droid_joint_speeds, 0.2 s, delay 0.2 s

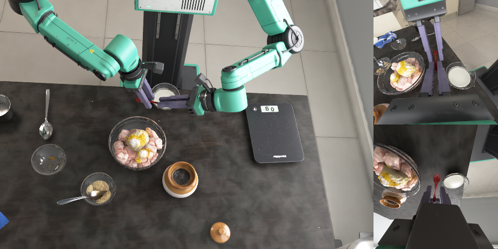R joints 90 61 -101 117 -87 59 -22, 373 -69 105, 10 36 -93, -97 25 -1, 22. L joints 33 42 -44 115 102 -67 118, 384 -29 117, -19 -85 -49, -96 27 -10, 8. Torso joints 695. Camera 997 -97 1170, -45 12 -88, 2 99 12

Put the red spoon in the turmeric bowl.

[-0.01, -0.01, 0.00, -0.01, 0.00, 0.00, -0.01, 1.00, 0.00, 0.00, 0.00, 0.00, 0.00, 0.00, 0.00, 1.00, 0.000]
